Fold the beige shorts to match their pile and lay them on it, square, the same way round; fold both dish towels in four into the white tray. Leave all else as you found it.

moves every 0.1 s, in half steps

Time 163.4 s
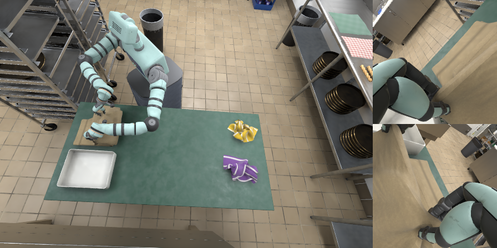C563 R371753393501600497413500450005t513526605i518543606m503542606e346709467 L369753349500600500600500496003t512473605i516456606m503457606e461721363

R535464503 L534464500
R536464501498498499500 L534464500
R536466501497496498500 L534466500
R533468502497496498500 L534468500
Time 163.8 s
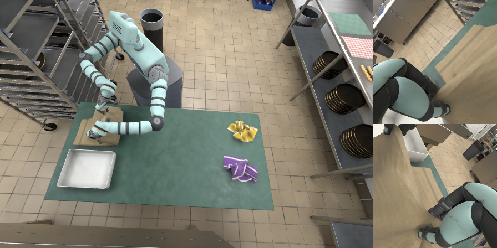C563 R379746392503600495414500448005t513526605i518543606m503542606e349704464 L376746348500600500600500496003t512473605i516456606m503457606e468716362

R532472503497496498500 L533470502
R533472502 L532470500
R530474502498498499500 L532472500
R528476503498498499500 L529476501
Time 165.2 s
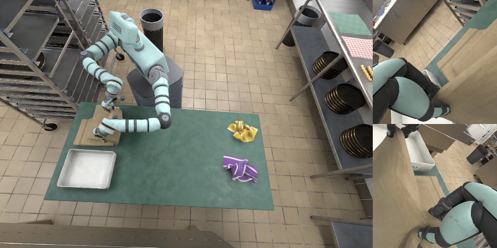C563 R391738392505600492416500445005t513526605i518544606m503541606e355697461 L388737348500600500600500496003t512473605i516456606m503457606e480709362

L502494504
hold
hold
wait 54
R512500504498498499500 L510500503
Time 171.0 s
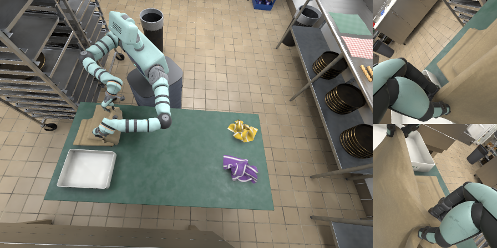C563 R391738392505600492416500445005t513526605i518544606m503541606e355697461 L388737348500600500600500496003t512473605i516456606m503457606e480709362

R522502503498496499500 L520504502500498500500
R529504504497496498500 L529506501
R532508503497494498500 L533508502500498500500
R534512504497494498500 L536510501
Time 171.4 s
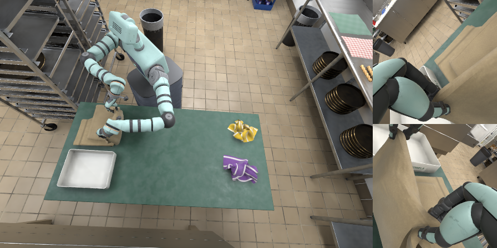C563 R397740391506599491418500443005t514526605i518544606m503541606e357698460 L394739348500600500600500498003t512473605i516456606m503457606e486708364

R535512503495494497500 L536512501500498500500
R535514503495492497500 L536516501500496500500
R537518504495492497500e513532492 L536520501500496500500
R537522504493492495500e512534494 L536524501
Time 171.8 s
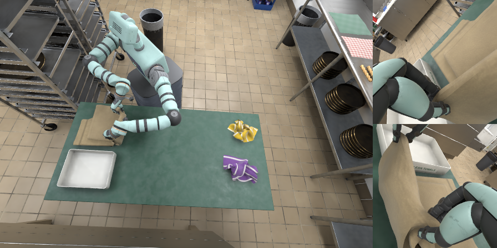C563 R404744391509599488421500438004t514526605i518544606m503541606e360702458 L402744347500600500600500500003t512473605i516456606m503457606e495706367

R537526504493492495500 L536524501498498499500
R534528504496492495500 L536528501498496499500
R534528504496492495500e513516495 L534530500
R530532502495494497500e513502495 L532532500500498500500
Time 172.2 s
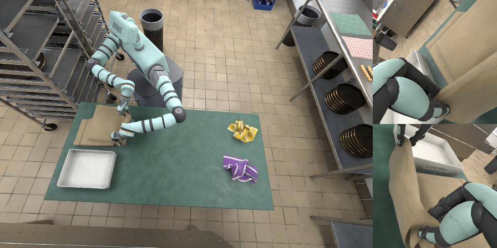C563 R412751391513598485425500434004t514526605i518544606m503541606e363707457 L409751347500600499600500502004t512473605i516456606m503457606e502702370

R528532503493494495500e512496494 L529534501
R527532504495494494500e511496495 L526534501501498498500
R522530503496494495500e511494495 L523532502500496500500
R519528504497494498500e512494496 L520530502
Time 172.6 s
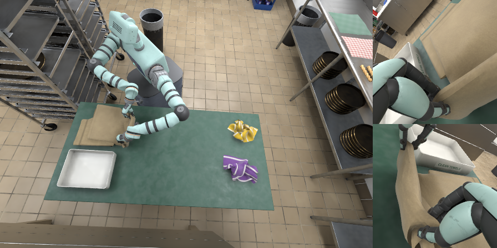C563 R418759391517597482428500431004t514526605i518544606m503541605e366705456 L415759347500600500600500504004t512473605i516456606m503457606e505701372

R517528504497494498500e510506497 L518528503500498500500
R514524505497496498500 L515524503
R509520504498496496500 L512522504
R505508503 L506510502
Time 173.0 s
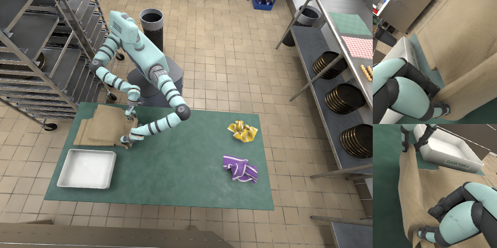C563 R421765391519596481430500428004t515526605i518544606m504540605e367708455 L418765347500600500600500505004t512473605i516456606m503457606e507701373

R502500504
hold
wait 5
Rt499514496i499492497m500498499 Lt502484495i501509497m501503498
Rt498501499i500506500m500512501 Lt501498499i502494501m500490501
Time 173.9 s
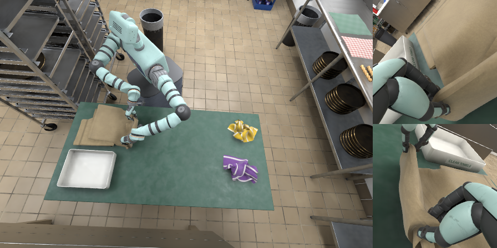C563 R421766391520596481431500428005t515526605i518545606m503541605e367708455 L418766347500600500600500505004t512473605i517456606m503456606e507701373

Rt498484500i499519501m500526502 Lt501516500i502479501m500474501
Rt498477500i499529500m500533500 Lt501524499i501470499m500471499
Rt499477500i499525499m500526499 Lt501526499i500472498
Rt500487499i500516498 Lt500515499i500483498m501488499
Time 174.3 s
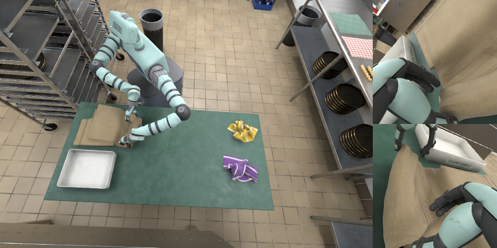C563 R421766391520596481431500428050t513508605i518569607m503571606e367708455 L419766347500600500600500505049t513492605i518431606m503430606e507702373

Rm500505499 Lt500505500m500495500
hold
Lt500499500
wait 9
R500492503 L502492504
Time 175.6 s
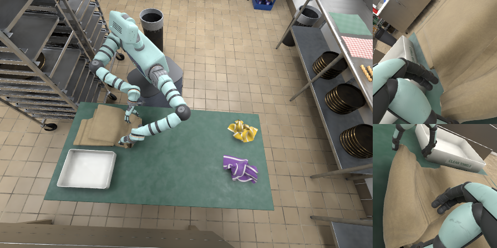C563 R421766391520596481431500428061t513503604i518576605m503576605e367708455 L419766347500600500600500505060t513497605i518424606m503425606e507702373

R500484503e504482498 L500482503
R500472503e501472498 L500472503
R500460503e500472500 L500460503
R500452503 L500450503
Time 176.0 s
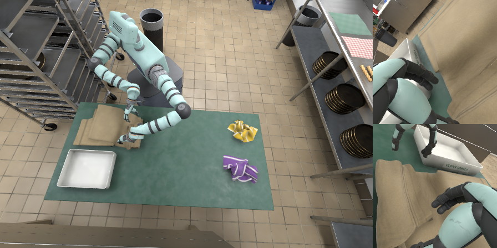C563 R421759391520596481431500428061t513503604i518576605m503576605e367703455 L418759347500600500600500505060t513497605i518424606m503425606e507698373

R500444503 L500444503
R500444503 L502444504
R500448503e496488502 L500446503
R500460503e496494502 L500460503
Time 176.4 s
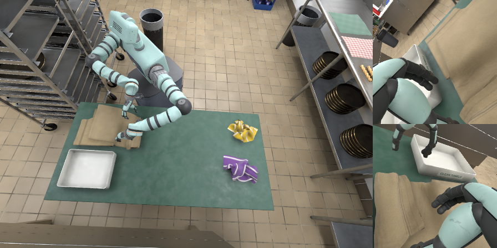C563 R421749391520596481431500428061t513503604i518576605m503576605e366697456 L419749347500600500600500505060t513497605i518424606m503425606e507690375

Re500498500 L500478503
R499492502
R500496503
hold
hold
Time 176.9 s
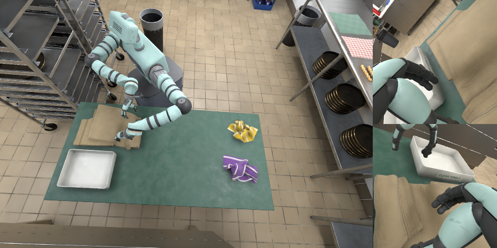C563 R421747391520596481431500428061t513503604i518576605m503576605e366696456 L418747347500600500600500505060t513497605i518424606m503425606e507688376

hold
R499498504
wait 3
B495504500
B486513500
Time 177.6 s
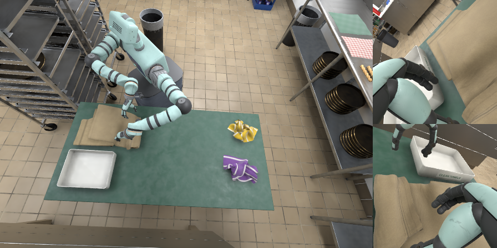C563 R421747391520596481431501428061t513503604i518576605m503576605e367696456 L419747347500600500600500505060t513497605i518424606m503425606e508688376

R505496503499500502500 B475522500
B466529501
B460535501
B456539501
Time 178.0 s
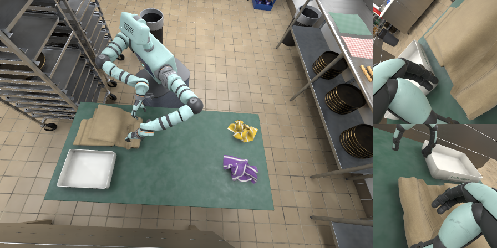C563 R437747391520596481431500428061t513503604i518576605m503576605e386696455 L434747346500600500600500505060t513497605i518424606m503425606e526687376

R499498502 B456539501
B458537501
B463532500
B471526500
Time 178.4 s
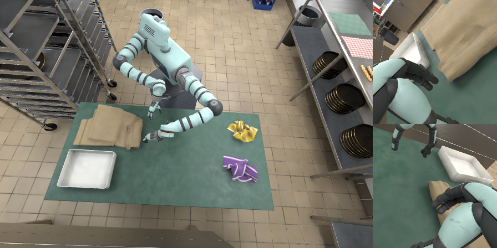C563 R466747390519596481431500428061t513503604i518576605m503576605e409696455 L464747345499600500600501505060t513497605i518424606m503425606e551689375

B480518501
B491508501
hold
hold
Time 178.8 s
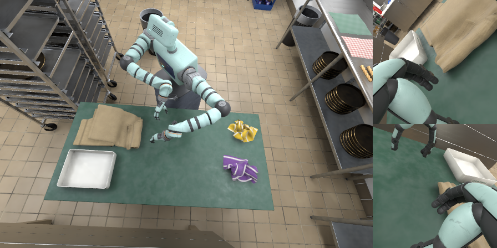C563 R473747390520596481431500428061t513503604i518576605m503576605e416696455 L471747345499600500600501506060t513497605i518424606m503425606e558689374

R479498505500498500500t500506500i500494500m500496500 L485498507500494500500t500505500i500495500m500494500 B500500500
R471496506500496503500t500507500m500490500 L485496511500488500500t500511500i500490500m500489500
R463496508502496504500i500494500m500495500 L481496516500486500500t500513499i500488499m500486500
R453498508502496504500t500506500i500494500m500495500 L474496516500484500500
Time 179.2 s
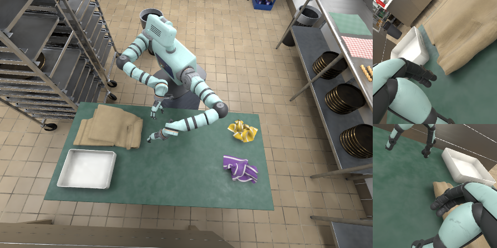C563 R466747391519597482433499426049t513508604i518570605m503569605e411697457 L467747347500600500599500513079t512506604i518415605m503415606e558693373

R441498507502494501500t500501500i500498500m500499499 L464498516500482500500i500496499
R437498506502494501500t500505500i500496500m500497499 L460498518500480500500
R434498507502494504500t500501500i500498500m500498500 L459500520500478500500
R432498506502494504500t500503500m500499500 L459498520499478502500
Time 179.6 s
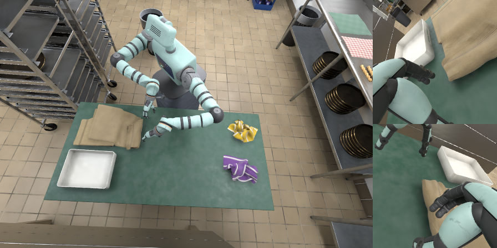C563 R454747391518597484436500423043t513512604i518567605m503567605e401698462 L459748349500600500597499526080t512510603i518411604m503410606e553700369

R429500506502492504500t500508499i500495500m500497500 L458498521499476502500
R427500507504492505500t500502500i500499500m500499500 L456500520500474500500
R423500504504492505500t500499500i500501500 L452502522500474500500
R422500503502492504500 L451502521500474500500
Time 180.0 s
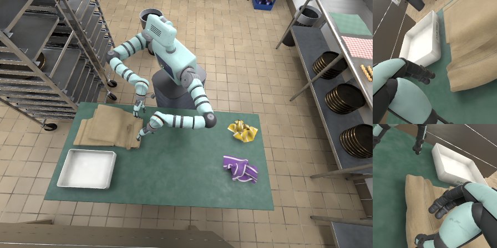C563 R436748392516598488441499419037t513515604i518564605m503565605e390701470 L448748354500600500589500545080t512510603i518411604m503410606e543708364

R420502502502492504500 L449504523500472500500
R420504502502492504500 L449504523500470500500
R420504502502492504500 L449504523499470502500
R418504501504492505500 L449506523499472502500
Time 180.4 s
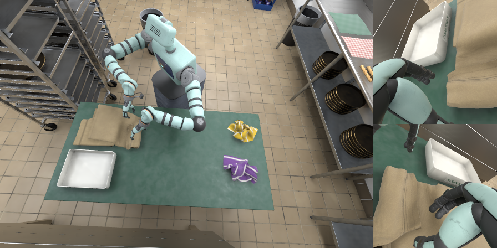C563 R418749392514599491446499416040t513513604i518566605m503565605e383704479 L437750358500600500577500564080t512510603i518411604m503410606e528714361

R420504499504492505500 L448508522500472500500
R421506500502492504500 L448508522500470500500
R424506500501492506500 L449510523500470500500
R425506498501492506500 L451510521500472500500
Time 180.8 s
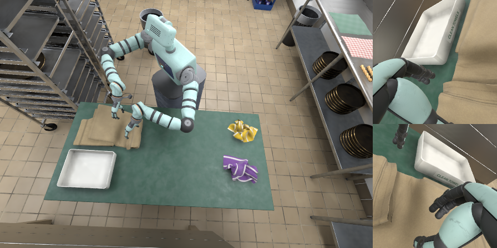C563 R400751391511599494452500412040t513513604i518566605m503565605e379707484 L425753362501600501561499579080t512510603i518411604m503410606e511718361

R428506498502492504500 L453510521499472502500
R429508496504492505500 L453510521499472502500
R432508496503492507500 L454510519500474500500
R436510496501492506500 L457514519500476500500
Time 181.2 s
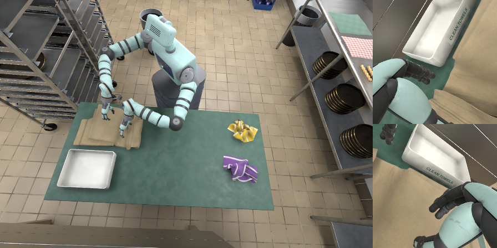C563 R384754390508600497458500409040t513513604i518566605m503565605e378709486 L414756366501600501543499590080t512510603i518411604m503410606e496719364

R435514495501494506500 L456522517500476500500
R436520494503496507500 L454528516500478500500
R446526493503496510500 L462534512499480502500
R460530494503496510500 L471542509499482502500
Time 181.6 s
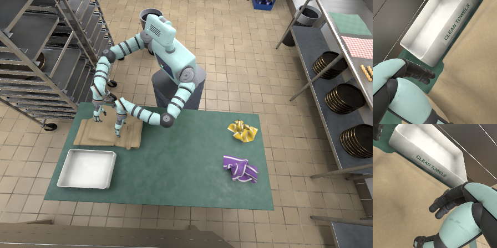C563 R370759388503600499462500408040t513513604i518566605m503565605e379713484 L404763369501600501527499596080t512510603i518411604m503410606e483722370

R478532497 L485542507499488502500
R492532501 L498540503499494502500
R499532502 L503538502
R502532501 L506534502500500500500
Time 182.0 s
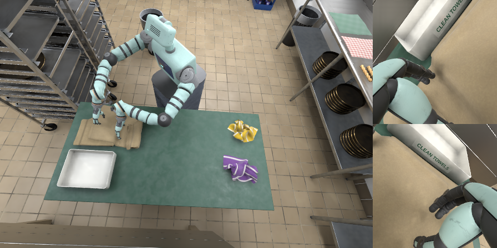C563 R366767387501600500463500407040t513513604i518566605m503565605e381717483 L402773369500600500521500598080t512510603i518411604m503410606e480727373

R502518504 L506520502
hold
hold
hold
hold
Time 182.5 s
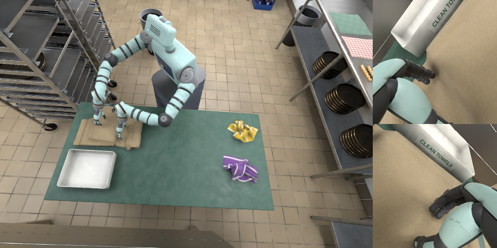C563 R366770387501600500462500407040t513513604i518566605m503565605e381719483 L403776369500600501521499598080t512510603i518411604m503410606e481728373

hold
R504496501
L502496501
hold
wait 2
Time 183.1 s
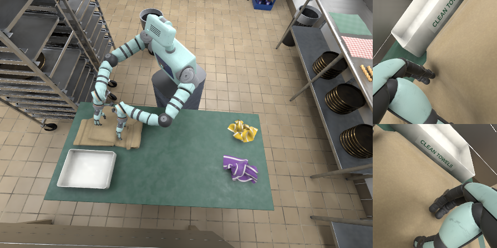C563 R367770387501600500462500407040t513513604i518566605m503565605e381719483 L403776369500600501521499598080t512510603i518411604m503410606e481728373

R502500504
R502502504
R500502503
R502502501
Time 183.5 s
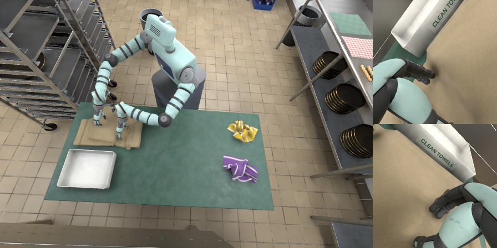C563 R366770387501600500462500407040t513513604i518566605m503565605e381719483 L403776369500600501521499598080t512510603i518411604m503410606e481728373

R503502502
R502502504
R502504504 L502498501
Rm500501501
R502502501i500499501
Rt500500501
